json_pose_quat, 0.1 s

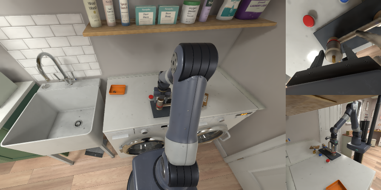R 482 -69 104, 0 0 -100, -24 -97 0, 64. Camera 19 140 722, 66 -11 -75, -17 -99 0
{"arm": {"position": [0.482, -0.069, 0.104], "rotation": [0.001, -0.993, 0.120, -0.001], "gripper": 0.064}}

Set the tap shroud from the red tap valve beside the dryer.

{"arm": {"gripper": 0.036}}
